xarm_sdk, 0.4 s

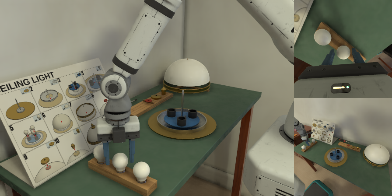R 468 312 63, 0 0 -100, -64 -76 0, 57. Base. Camera -10 744 497, 61 -70 -37, -76 -65 -1
arm.set_servo_cartesian([467.7, 311.7, 62.8, -179.7, 0.0, -40.1])
arm.set_gripper_position(437)
base.move(0.0, 0.0, 0.0)

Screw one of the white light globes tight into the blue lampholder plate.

arm.set_servo_cartesian([467.6, 311.6, 60.2, -179.7, 0.0, -40.1])
arm.set_gripper_position(413)
